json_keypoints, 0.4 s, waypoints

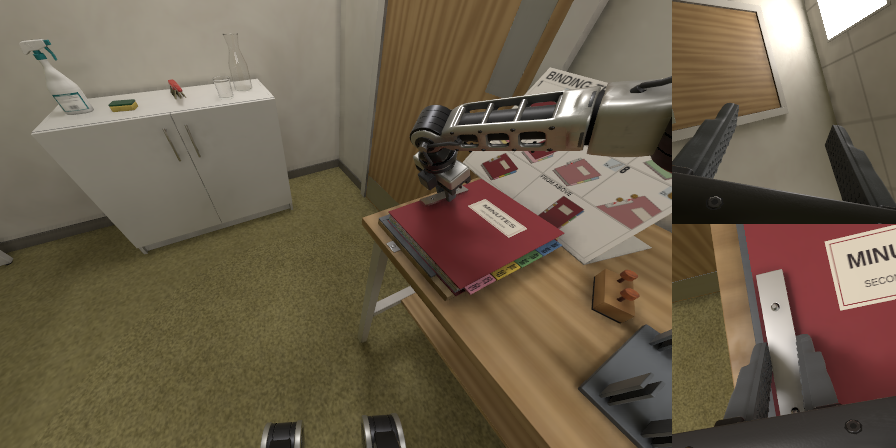R 563 -297 63, 22 -49 -84, -92 -39 -2, 21. L 351 384 390, 65 -43 63, -58 25 77, 70. Base. Camera 120 -4 413, 71 -4 -71, -6 -100 0
{"right": {"points": [536.6, -238.4, 164.3, 582.2, -288.8, 63.4, 544.5, -305.0, 62.7]}, "left": {"points": [272.8, 435.7, 314.5, 324.8, 395.5, 424.6, 377.5, 373.2, 354.5]}, "base": [0.0, 0.0, 0.000]}

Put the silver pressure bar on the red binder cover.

{"right": {"points": [538.0, -238.2, 155.4, 571.8, -293.6, 54.0, 553.4, -301.4, 54.1]}, "left": {"points": [274.0, 434.8, 314.3, 326.1, 394.5, 424.3, 378.6, 372.3, 354.2]}, "base": [-0.1, -0.1, 0.000]}
